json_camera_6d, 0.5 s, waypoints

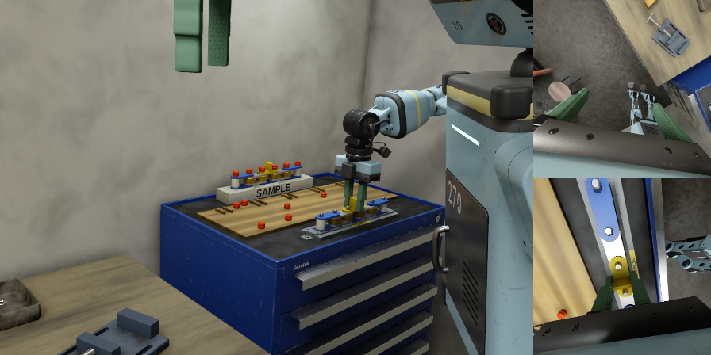R 225 69 1348, -4 96 26, 66 22 -71, 28. L -56 -113 484, -5 96 26, 11 -25 96, 110. Base. Camera 1418, 6 -96 -26
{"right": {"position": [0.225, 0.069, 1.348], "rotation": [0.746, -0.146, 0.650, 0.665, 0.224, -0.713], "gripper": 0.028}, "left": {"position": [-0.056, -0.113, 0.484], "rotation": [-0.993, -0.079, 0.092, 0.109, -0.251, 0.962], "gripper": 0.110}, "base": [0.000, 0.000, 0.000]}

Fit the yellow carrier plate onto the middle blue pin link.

{"right": {"position": [0.224, 0.069, 1.348], "rotation": [0.746, -0.147, 0.650, 0.665, 0.224, -0.713], "gripper": 0.041}, "left": {"position": [-0.056, -0.113, 0.484], "rotation": [-0.993, -0.079, 0.092, 0.109, -0.251, 0.962], "gripper": 0.110}, "base": [0.000, 0.000, 0.000]}
